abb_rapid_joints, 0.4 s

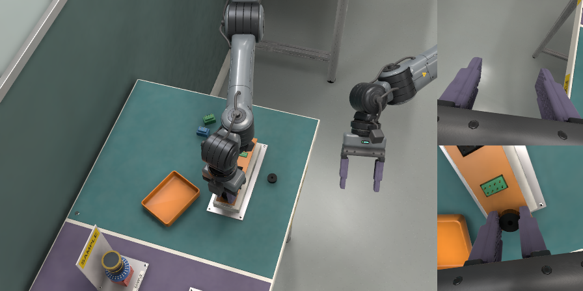R joints 46 -3 -2 43 26 -88 2, 658 -235 69, 0 0 -100, 40 91 0, 25. L joints 36 26 -62 93 0 -65 -115, 622 87 124, 75 1 -66, 1 -100 0, 68. Torso joints 549. Base. Camera 1259 -64 1302, -51 -15 -85, -15 98 -8
T_ROB_R: MoveAbsJ [45.8,-3.3,-2.3,42.9,26.3,-88.5,1.6], vmax, fine, tool0;
T_ROB_R: g_MoveTo 24.7;
T_ROB_L: MoveAbsJ [36.1,25.6,-62.1,92.7,0.3,-64.7,-115.0], vmax, fine, tool0;
T_ROB_L: g_MoveTo 68.0;
Set_torso [548.6];
Set_base [0.0,0.0,0.0];

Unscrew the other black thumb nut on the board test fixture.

T_ROB_R: MoveAbsJ [44.0,-0.8,-0.8,46.2,1.5,-90.1,-26.8], vmax, fine, tool0;
T_ROB_R: g_MoveTo 14.3;
T_ROB_L: MoveAbsJ [36.2,25.6,-62.1,92.6,0.3,-64.7,-115.0], vmax, fine, tool0;
Set_base [0.0,-0.1,0.0];
